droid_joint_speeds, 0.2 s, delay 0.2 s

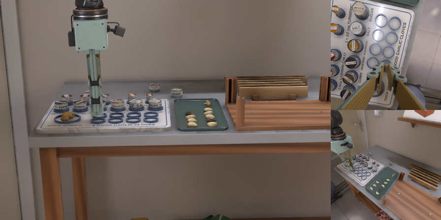R joints 58 44 118 0 17 27, 383 -575 58, 1 -1 -100, -100 -7 -1, 12. Torso joints 165. Camera -1024 -741 472, 96 -1 -29, -2 -100 -1

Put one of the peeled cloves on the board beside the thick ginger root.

[0.00, 0.01, 0.00, 0.00, -0.01, 0.00, 0.94, 0.000]
